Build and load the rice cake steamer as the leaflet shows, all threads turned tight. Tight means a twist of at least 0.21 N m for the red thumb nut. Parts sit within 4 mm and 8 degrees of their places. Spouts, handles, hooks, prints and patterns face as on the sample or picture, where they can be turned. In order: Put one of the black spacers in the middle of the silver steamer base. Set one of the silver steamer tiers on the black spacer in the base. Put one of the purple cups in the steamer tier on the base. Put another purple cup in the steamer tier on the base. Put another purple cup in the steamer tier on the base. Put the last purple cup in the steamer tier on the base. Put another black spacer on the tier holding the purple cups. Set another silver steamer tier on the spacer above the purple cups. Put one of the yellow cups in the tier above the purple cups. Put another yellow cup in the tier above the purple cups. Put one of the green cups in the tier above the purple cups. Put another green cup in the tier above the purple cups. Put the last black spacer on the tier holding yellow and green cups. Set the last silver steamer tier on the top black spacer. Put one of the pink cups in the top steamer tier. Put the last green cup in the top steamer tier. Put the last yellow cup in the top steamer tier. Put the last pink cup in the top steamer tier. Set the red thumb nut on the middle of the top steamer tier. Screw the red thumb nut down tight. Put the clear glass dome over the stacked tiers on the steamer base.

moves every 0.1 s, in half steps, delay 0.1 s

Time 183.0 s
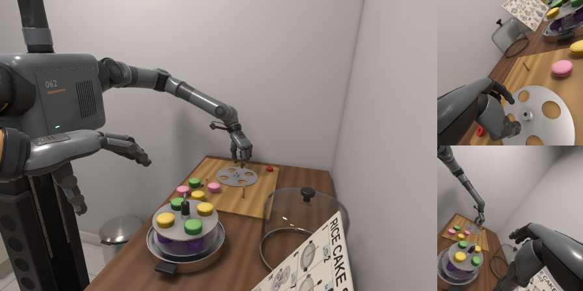C521 R455557350535587536560450562096t517487622i529606623m506607625r482607621e355577335 L526622510501600498441502580022t517480623i526427625m506456575r487460566e434541558

L491538489
L492542493
L496536499
L499524502
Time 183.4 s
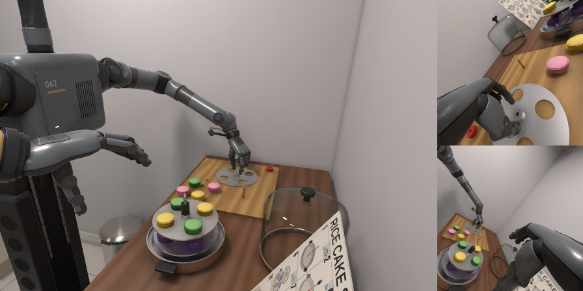C521 R455557350535587536560450562096t517487622i529606623m506607625r482607621e355577335 L524629507501600498441502580022t517480623i526427625m506456575r487460566e435544557

L500510500
L500504500
L500500500
hold
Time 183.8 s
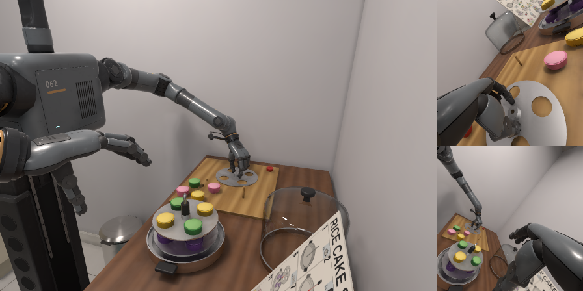C521 R455557350535587536560450562096t517487622i529606623m506607625r482607621e355577335 L524633508501600498441502580022t517480623i526427625m506456575r487460566e435546556

hold
L500500500
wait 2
Lt500496500i500505500
hold
Li500505500
